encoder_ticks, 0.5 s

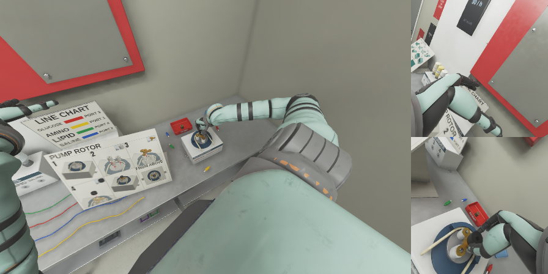R joints 11 75 -37 113 51 -56 69, 401 -378 159, -2 1 -100, 100 -5 -2, 12, tips 12 22 104, 12 56 105, 6 38 52. L joints 43 14 -20 125 32 -103 147, 507 45 522, 62 -75 -22, -76 -65 8, 81, tips 13 10 103, 18 -89 104, 3 -89 105. Torso joints 448. Base. Head -45 52. Camera 46 -56 723, 44 -44 -79, -71 -71 0
2177,2897,1632,3334,2627,1409,2838,12,12,22,104,12,56,105,6,38,52,2537,2206,1816,3474,2414,871,3720,81,13,10,103,18,-89,104,3,-89,105,448,0,0,2048,1537,2637

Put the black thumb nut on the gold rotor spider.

2205,2646,1717,3324,2679,703,3559,0,15,42,98,15,37,98,6,38,52,2538,2205,1815,3473,2413,869,3721,81,13,10,103,18,-89,104,3,-89,105,448,0,0,2048,1538,2636
